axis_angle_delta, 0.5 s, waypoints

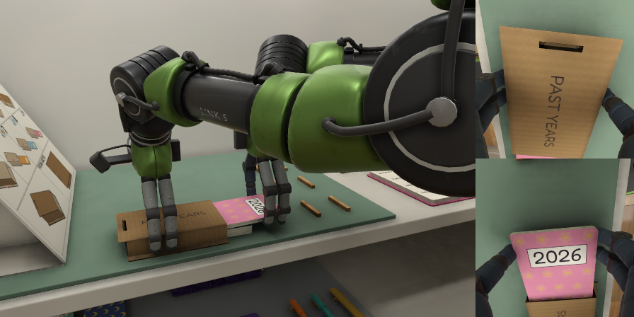R 476 160 37, 0 -1 -100, -99 14 0, 83, tips 0 -50 145, 12 51 147, -12 51 147. L 500 335 28, 0 0 -100, 99 -13 0, 93, tips 0 55 145, 12 -55 146, -12 -55 146. Base. Camera -37 465 300, 85 -43 -29, -46 -89 -2

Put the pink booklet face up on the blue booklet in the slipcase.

right position: 0.8 5.6 -0.2; rotation: 1.00 0.00 -0.02 1.2; gripper: 6.9; thumb: 0.0 1.0 0.0; index: 0.0 -0.8 0.0; middle: 0.0 -0.8 0.0
left position: 0.0 0.0 0.0; gripper: 7.8; thumb: 0.0 -1.2 0.1; index: 0.0 1.1 0.0; middle: 0.0 1.0 0.0
base: 0.0 0.0 0.0
